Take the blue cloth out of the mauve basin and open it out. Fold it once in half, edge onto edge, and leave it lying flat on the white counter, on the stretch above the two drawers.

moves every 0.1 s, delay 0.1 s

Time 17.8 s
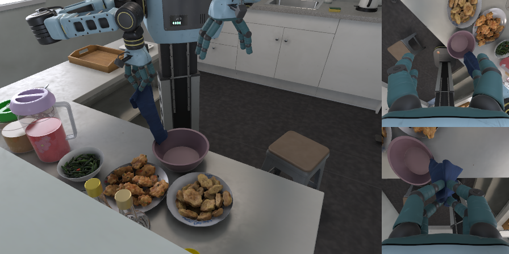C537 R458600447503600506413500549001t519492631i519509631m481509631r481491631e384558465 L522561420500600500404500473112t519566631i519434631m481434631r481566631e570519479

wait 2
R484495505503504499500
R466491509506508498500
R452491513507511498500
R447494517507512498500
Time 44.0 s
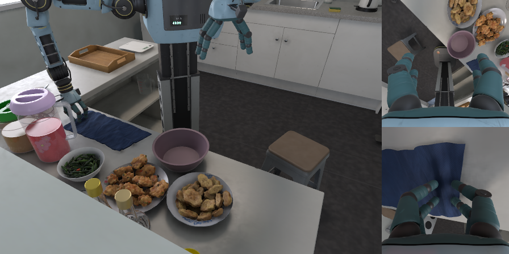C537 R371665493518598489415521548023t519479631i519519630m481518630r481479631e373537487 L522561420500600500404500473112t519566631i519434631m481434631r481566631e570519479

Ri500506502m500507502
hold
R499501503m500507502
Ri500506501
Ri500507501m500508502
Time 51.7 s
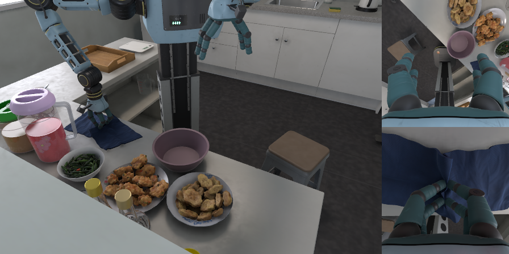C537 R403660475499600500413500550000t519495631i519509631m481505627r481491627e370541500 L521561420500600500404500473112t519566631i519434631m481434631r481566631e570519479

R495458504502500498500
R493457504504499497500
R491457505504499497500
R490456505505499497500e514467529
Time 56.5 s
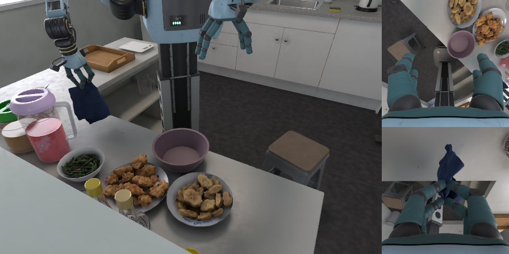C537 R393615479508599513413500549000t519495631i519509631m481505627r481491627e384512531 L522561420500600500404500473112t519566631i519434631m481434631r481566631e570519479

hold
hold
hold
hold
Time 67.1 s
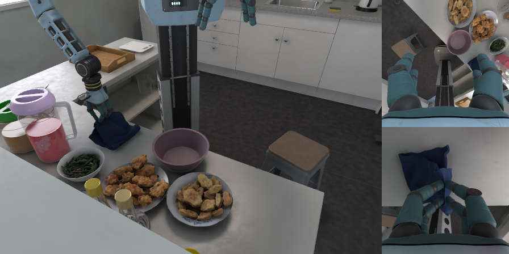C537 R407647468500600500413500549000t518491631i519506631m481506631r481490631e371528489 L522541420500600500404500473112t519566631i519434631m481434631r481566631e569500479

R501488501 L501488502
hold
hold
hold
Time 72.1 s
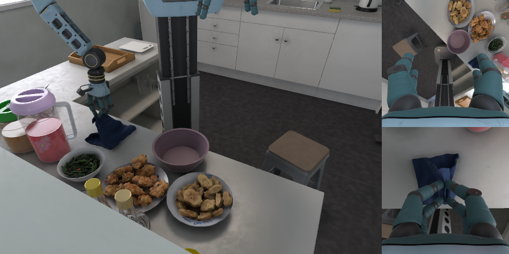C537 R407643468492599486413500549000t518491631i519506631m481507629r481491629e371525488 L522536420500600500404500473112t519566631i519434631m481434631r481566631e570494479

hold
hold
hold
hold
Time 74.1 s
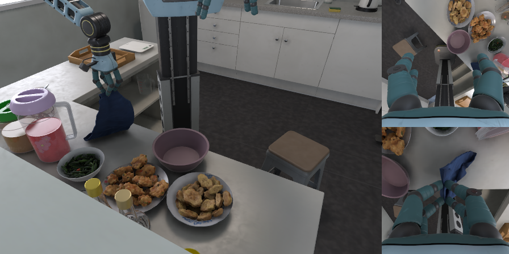C537 R427607453500600499413500549000t518491631i519506631m481507629r481492629e371516491 L522536420500600500404500473112t519566631i519434631m481434631r481566631e570494479

R529452484
R530452484501500499500
R530452484501500499500
R530453484502500499500
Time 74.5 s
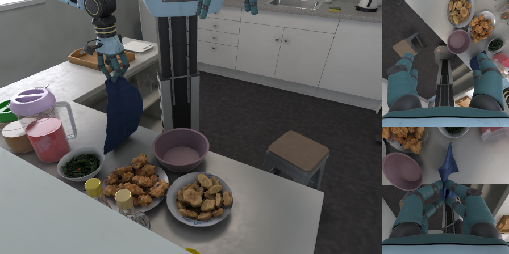C537 R437591447501600501413500549000t518491631i519506631m481507629r481492629e372521485 L522536420500600500404500473112t519566631i519434631m481434631r481566631e570494479

R529453484
R528455485
R520468490
R511483495500500500500
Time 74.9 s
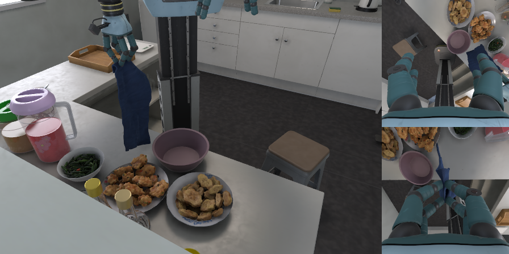C537 R447574441502600503413500549000t518491631i519506631m481507629r481492629e378528473 L522536420500600500404500473112t519566631i519434631m481434631r481566631e570494479

R504495500
hold
hold
hold
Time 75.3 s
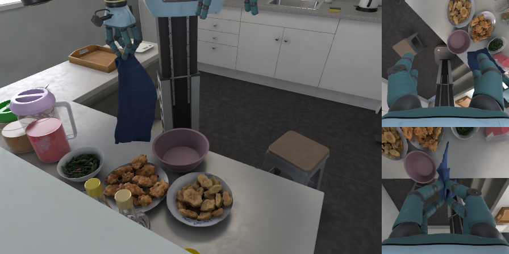C537 R450570440502600503413500549000t518491631i519506631m481507629r481492629e381530469 L522536420500600500404500473112t519566631i519434631m481434631r481566631e570494479

hold
hold
hold
hold
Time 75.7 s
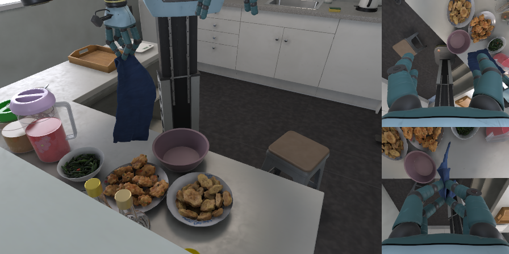C537 R450570440502600503413500549000t518491631i519506631m481507629r481492629e381530469 L522536420500600500404500473112t519566631i519434631m481434631r481566631e570494479

hold
hold
hold
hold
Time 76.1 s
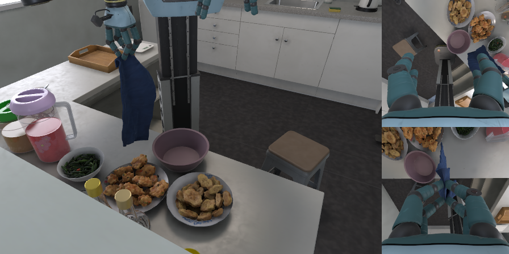C537 R450570440502600503413500549000t518491631i519506631m481507629r481492629e381530469 L522536420500600500404500473112t519566631i519434631m481434631r481566631e570494479

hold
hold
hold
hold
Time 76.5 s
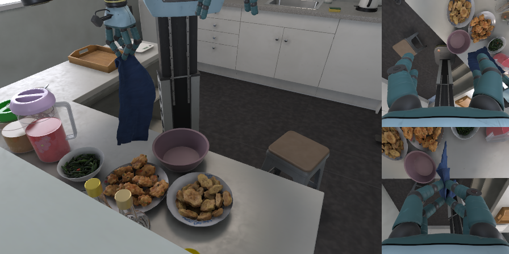C537 R450570440502600503413500549000t518491631i519506631m481507629r481492629e381530469 L522536420500600500404500473112t519566631i519434631m481434631r481566631e570494479

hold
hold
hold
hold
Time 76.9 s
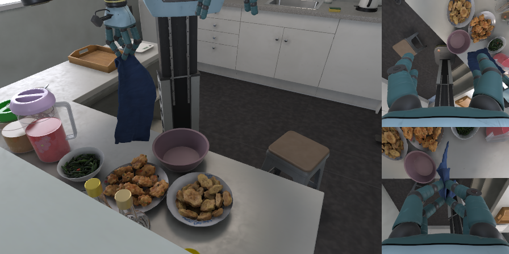C537 R450570440502600503413500549000t518491631i519506631m481507629r481492629e381530469 L522536420500600500404500473112t519566631i519434631m481434631r481566631e570494479

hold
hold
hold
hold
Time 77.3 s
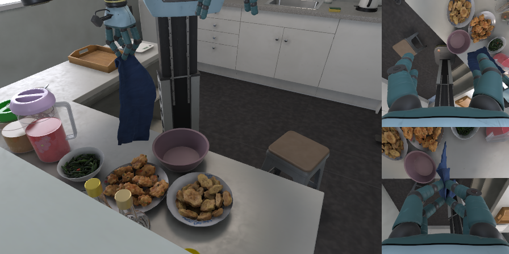C537 R450570440502600503413500549000t518491631i519506631m481507629r481492629e381530469 L522536420500600500404500473112t519566631i519434631m481434631r481566631e570494479

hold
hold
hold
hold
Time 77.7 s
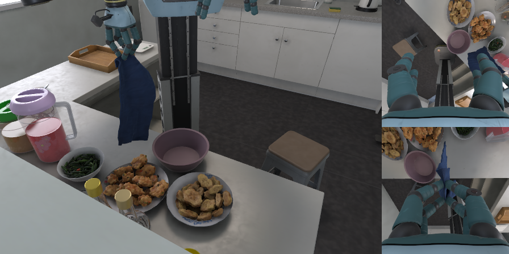C537 R450570440502600503413500549000t518491631i519506631m481507629r481492629e381530469 L522536420500600500404500473112t519566631i519434631m481434631r481566631e570494479

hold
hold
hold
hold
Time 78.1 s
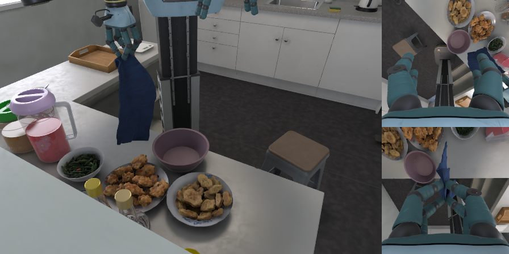C537 R450570440502600503413500549000t518491631i519506631m481507629r481492629e381530469 L522536420500600500404500473112t519566631i519434631m481434631r481566631e570494479

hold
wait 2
R504502509501497499500
R506506516502494499500
R508509522502491499500
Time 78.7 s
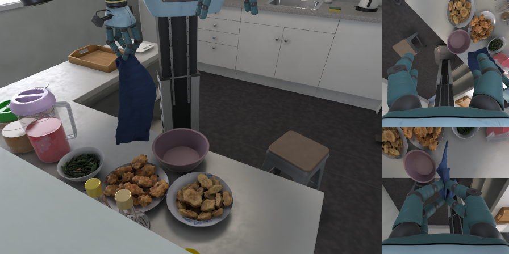C537 R451571441502600503412500547000t518491631i519506631m481507629r481492629e381530469 L522536420500600500404500473112t519566631i519434631m481434631r481566631e570494479

R507511522502491499500
R503516520502493499500
R498522517503495499500
R491529514503497499500
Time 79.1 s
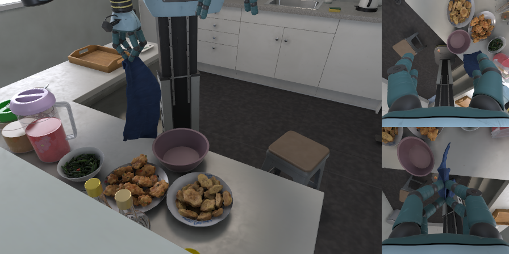C537 R452576448503600506408500539000t518491631i519506631m481507629r481492629e380530471 L522536420500600500404500473112t519566631i519434631m481434631r481566631e570494479

R485533513
R478535513502499499500
R472535514
R467534516
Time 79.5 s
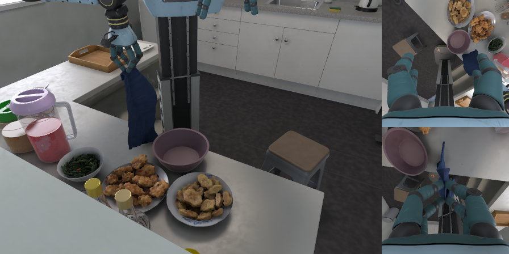C537 R446588452504599509407500536000t518491631i519506631m481507629r481492629e376528478 L522536420500600500404500473112t519566631i519434631m481434631r481566631e570494479

R463534517
R460533518e492473532
R459533517500500501500e495474526
R459532517499500502500e497480523
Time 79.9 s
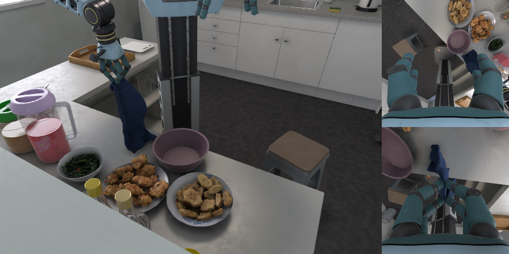C537 R433600458504599510407500536000t518491631i519506631m481507629r481492629e371517489 L522536420500600500404500473112t519566631i519434631m481434631r481566631e570494479

R459533517499500503500e499483516
R460533517499500503500e500486511
R460533518499500504500
R459533517499500504500
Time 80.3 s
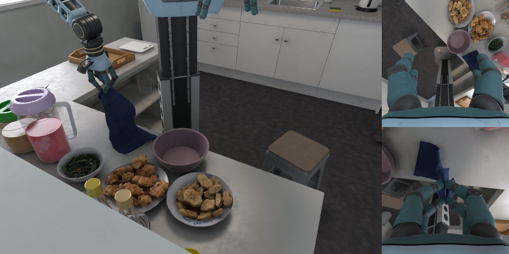C537 R418612463501600509407498536000t518491631i519506631m481507629r481492629e371511496 L522536420500600500404500473112t519566631i519434631m481434631r481566631e570494479

R459533517498500504500
R459532518498500504500
R459532518499500504500
R459531519499500505500
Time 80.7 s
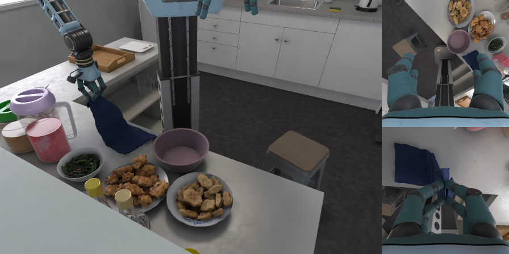C537 R403625469497600507407495536000t518491631i519506631m481507629r481492629e371508496 L522536420500600500404500473112t519566631i519434631m481434631r481566631e570494479

R458531518499500505500
R458531518498500505500
R458531518499500505500
R458530518499500505500
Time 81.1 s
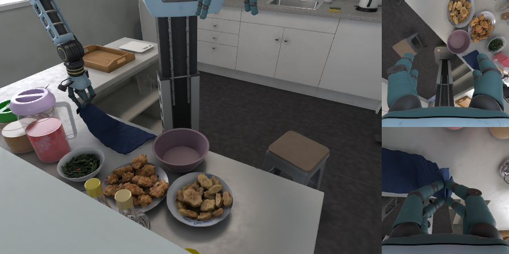C537 R388636475492599506407490536000t518491631i519506631m481507629r481492629e371511495 L522536420500600500404500473112t519566631i519434631m481434631r481566631e570494479

R461528518499500504500
R473519513499499503500
R487509507
hold
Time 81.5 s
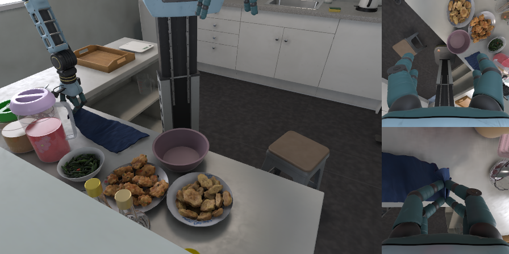C537 R376645480488599506408487536000t518491631i519506631m481507629r481492629e371516493 L521536420500600500404500473112t519566631i519434631m481434631r481566631e570494479

hold
hold
hold
hold
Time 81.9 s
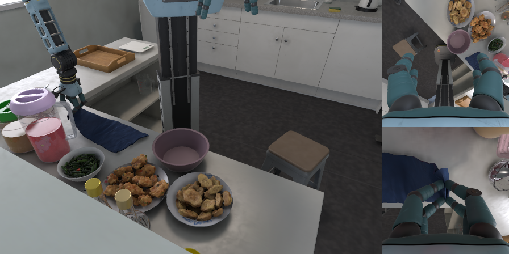C537 R375645480487599505408486536000t518491631i519506631m481507629r481492629e371517492 L522536420500600500404500473112t519566631i519434631m481434631r481566631e570494479

hold
hold
hold
hold
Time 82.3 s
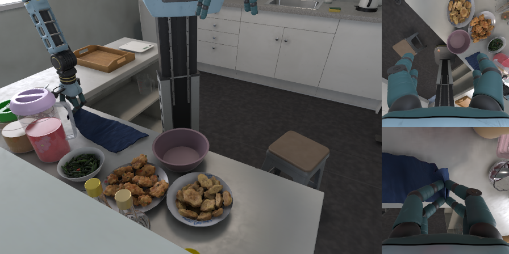C537 R375645480487599505408486536000t518491631i519506631m481507629r481492629e371517492 L522536420500600500404500473112t519566631i519434631m481434631r481566631e570494479

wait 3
R499510504500501501500
R497521507500501502500
R497529509500502502500
R497530508500502501500
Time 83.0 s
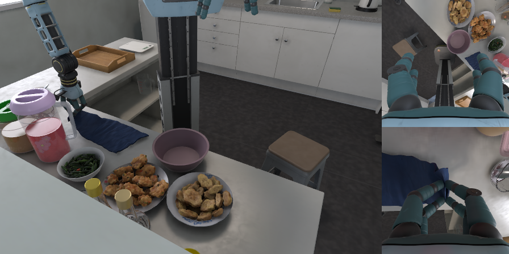C537 R374650481486599506408485537000t518491631i519506631m481507629r481492629e371520491 L522536420500600500404500473112t519566631i519434631m481434631r481566631e570494479

R499528506499502498500
R501525504497502494500
R504523501495503490500
R505520500495502488500
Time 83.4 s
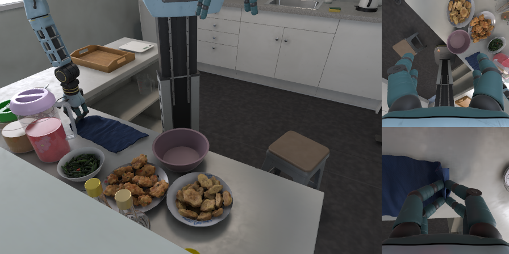C537 R374660483490599504409489539000t518491631i519506631m481507629r481492629e372529488 L522536420500600500404500473112t519566631i519434631m481434631r481566631e570494479

R505513500496501491500
hold
hold
hold
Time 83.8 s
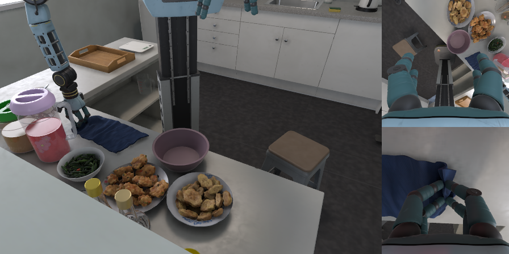C537 R375665482500600500409500541000t518491631i519506631m481507629r481492629e373533487 L522536420500600500404500473112t519566631i519434631m481434631r481566631e570494479

hold
Rt500493500i500496495m500516502r500485502
R501498501t500482500i500523499m500521502r500481502
Rt500480500i500526499m500522502r500480502
R501497502t500485500i500525501m500509501r500491501
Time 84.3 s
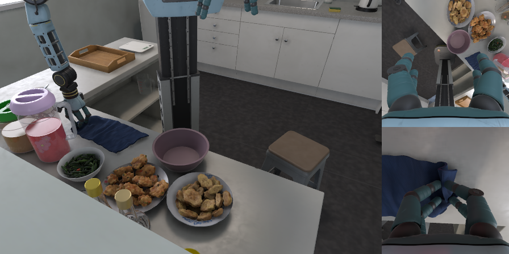C537 R375664482500600500409500541014t518481631i519511630m481520631r481480631e373533487 L522536420500600500404500473112t519566631i519434631m481434631r481566631e570494479

R501496502t500498500i500508501m500501500r500499500
R501495502t500504501i500498501m500497500
R502491503t500505501i500495501
R505486505t500503500i500496500r500502500
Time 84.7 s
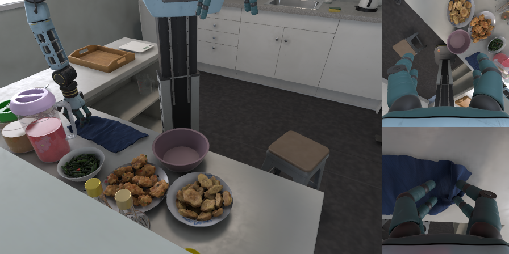C537 R376663482500600500409500541035t518475631i519526631m481524631r481475631e372532488 L522536420500600500404500473112t519566631i519434631m481434631r481566631e570494479

R510480506500501500500
R515476505r500501500
R525476502500502500500
R534479497500503500500
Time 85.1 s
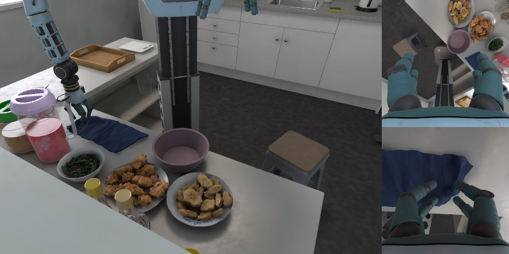C537 R379656483500600500409500542030t518477631i519524631m481523631r481477631e371526489 L522536420500600500404500473112t519566631i519434631m481434631r481566631e570494479

R545484492500504499500
R552489488500504499500
R555492484500504499500
R554495481500504500500
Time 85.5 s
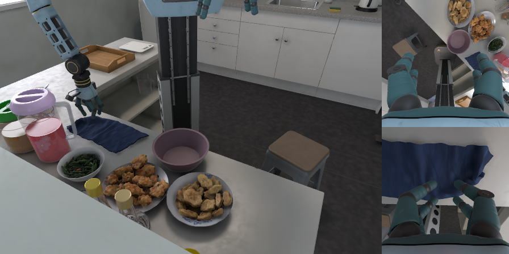C537 R395651480500600500411500546030t518477631i519523631m481523631r481477631e371523490 L522536420500600500404500473112t519566631i519434631m481434631r481566631e570494479

R552497477500504500500
R550500474500504500500
R547502472500504500500
R545505471500504500500
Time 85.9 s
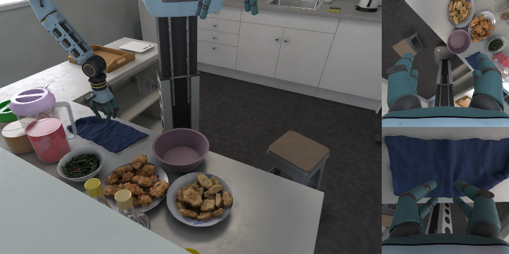C537 R413650471500600500414500550030t518477631i519523631m481523631r481477631e373530486 L522536420500600500404500473112t519566631i519434631m481434631r481566631e570494479

R542507470499503500500e515528478
R539510470499503499500
R534512470
R529514472500502500500
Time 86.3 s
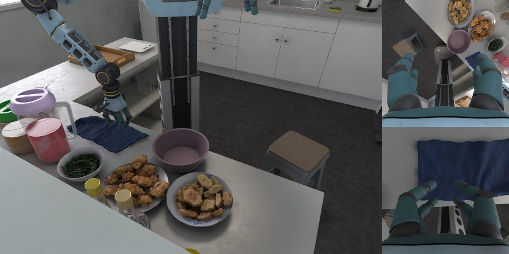C537 R427653460500600500416500554030t518477631i519523631m481523631r481477631e378541479 L522536420500600500404500473112t519566631i519434631m481434631r481566631e570494479

R519510481
hold
hold
hold
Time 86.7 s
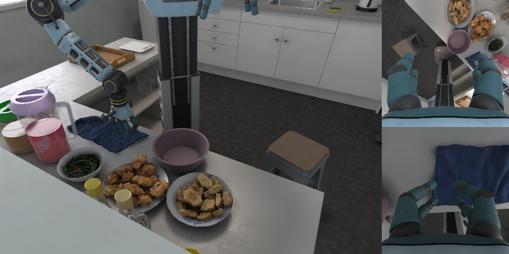C537 R433657454500600501416499555030t518477631i519523631m481523631r481477631e383547474 L522536420500600500404500473112t519566631i519434631m481434631r481566631e570494479

hold
hold
R501500501
R501504502
R500512503
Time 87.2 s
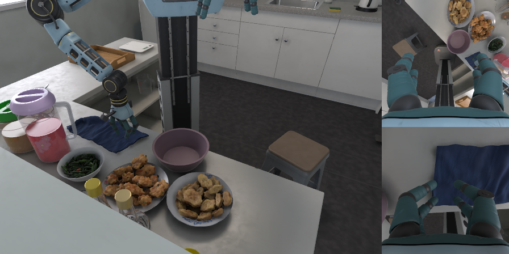C537 R433657454500600500416500555030t518477631i519523631m481523631r481477631e383547474 L522536420500600500404500473112t519566631i519434631m481434631r481566631e570494479

R500518503
R500520503
R500518502
R500516502
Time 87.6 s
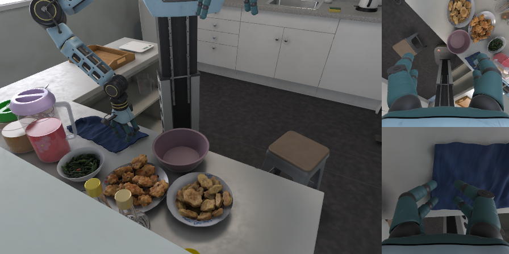C537 R433662454500600500416500555030t518477631i519523631m481523631r481477631e385551473 L522536420500600500404500473112t519566631i519434631m481434631r481566631e570494479

R500511501
hold
R500502502
hold
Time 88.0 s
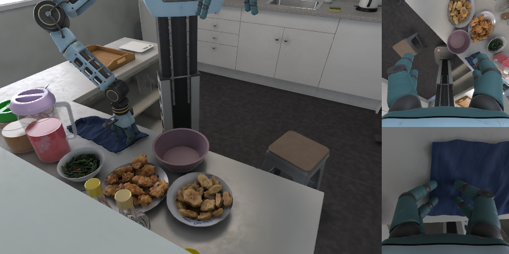C537 R433666454500600500416500555030t518478631i519523631m481524631r481477631e387553473 L522536420500600500404500473112t519566631i519434631m481434631r481566631e570494479

hold
Rt500504500i500495500m500494500r500505500
hold
Rt500504500
Rt500504500i500495500m500495500r500505500
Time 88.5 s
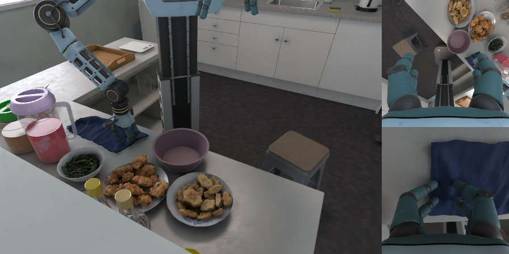C537 R433666454500600500416500555025t518480631i519521631m481521631r481479631e387553473 L522536420500600500404500473112t519566631i519434631m481434631r481566631e570494479

Rt500504500i500495500m500495500r500505500
Rt500504500m500495500
Rt500504500i500496500m500495500r500504500
Rt500504500i500496500m500495500r500504500
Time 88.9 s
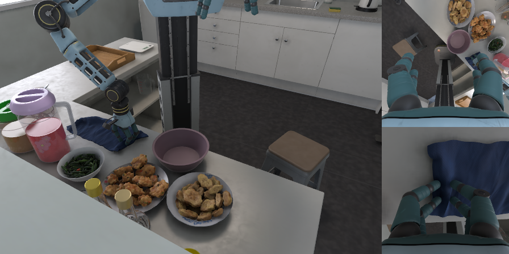C537 R433666455500600500416500555016t518484631i519516631m481516631r481484631e387553473 L522536420500600500404500473112t519566631i519434631m481434631r481566631e570494479

Rt500504500i500496500m500495500r500504500
Rt500504500i500496500m500495500r500504500
Rt500504500i500496500m500495500r500504500
Rt500504500i500496500m500496500r500504500
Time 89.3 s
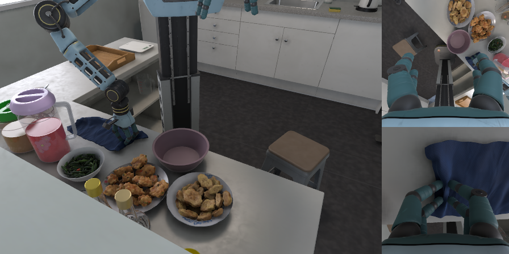C537 R433666455500600500416500555007t518489631i519512631m481511631r481488631e387553473 L522536420500600500404500473112t519566631i519434631m481434631r481566631e570494479

Ri500496500m500496500r500504500
Rt500504500i500502500m500496500r500499500
Rm500495500
R500502501t500504500i500502500m500495500r500498500
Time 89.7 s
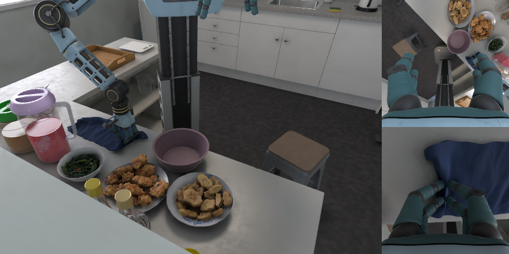C537 R433666455500600500416500555001t518492631i519509631m481508631r481490631e387553473 L522536420500600500404500473112t519566631i519434631m481434631r481566631e570494479

Rt500504500m500497500
Rt500504500m500501500
Rt500505500m500501500
Rt500505498i500492497m500491496r500508497
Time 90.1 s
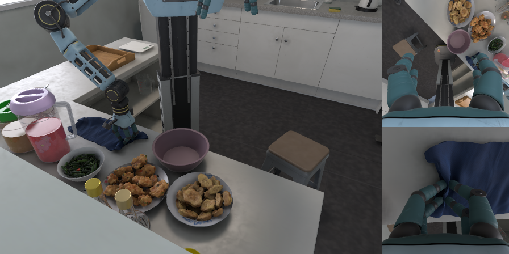C537 R433666455500600500416500555001t518495631i519512631m481505631r481488631e387553473 L522536420500600500404500473112t519566631i519434631m481434631r481566631e570494479

Rt500514492i500476488m500476487r500523489
Rt500522484i500463476m500464474r500535477
Rt500525482i500461472m500462470r500537473
Ri500461473
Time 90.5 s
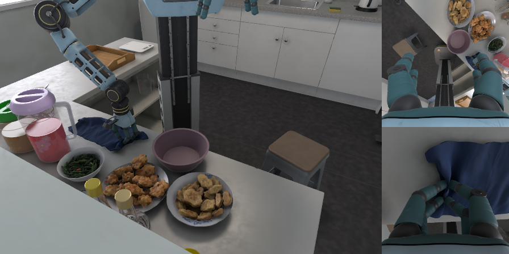C537 R433666454500600500416500555000t518496631i519512631m481505631r481489631e387553473 L522536420500600500404500473112t519566631i519434631m481434631r481566631e570494479

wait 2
Re500504503
Re498508511
Re496513519
Re496515524
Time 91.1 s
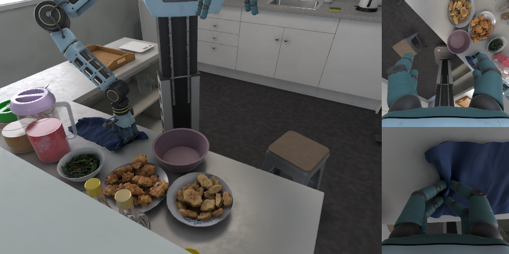C537 R433666454500600500416500555000t518496631i519512631m481505631r481489631e386554474 L522536420500600500404500473112t519566631i519434631m481434631r481566631e570494479

Re497516526
Re499517527
R500502501e500518529
Re502520531
